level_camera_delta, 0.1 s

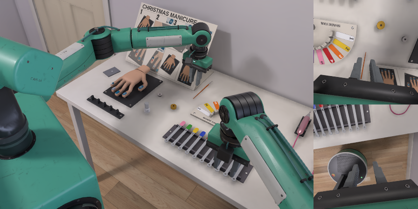R 181 609 431, 0 100 1, 81 0 -59, 36. L 158 687 916, -1 100 -1, -77 0 64, 20. Base. Camera 793, 0 67 75, 100 0 0

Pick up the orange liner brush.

R500500500 L520526516501519500500 B500500500
